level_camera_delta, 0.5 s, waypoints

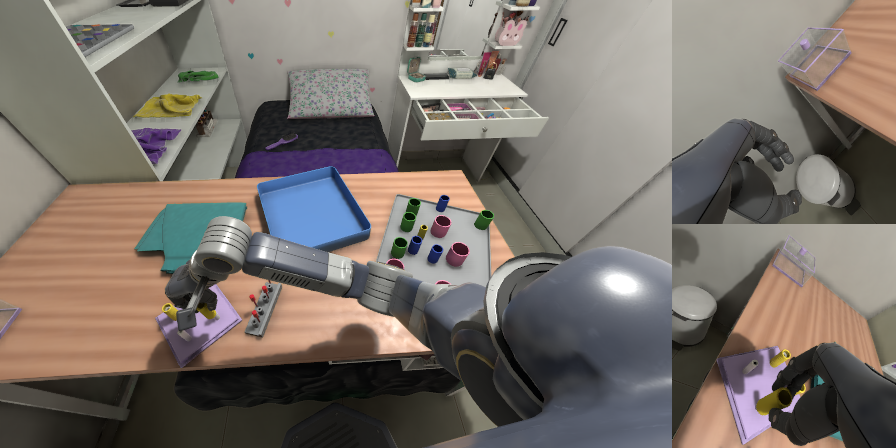R -276 526 235, 2 100 0, -99 2 12, 14, tips 15 32 124, 24 62 125, 6 59 124, -11 42 56, -22 42 51. L -579 499 -20, 0 100 0, 98 0 -19, 29, tips 14 -25 124, 24 -69 125, 6 -69 125, -10 -40 66, -21 -39 60. Base. Head -26 49. Camera 665, 0 75 66, 100 0 0

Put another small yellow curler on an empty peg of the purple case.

R429520474499484501486t502509498i499492497m500499500r500500500l501499500 L500500500500500500499t500500500m500500500r500500500l500500500 B500500500
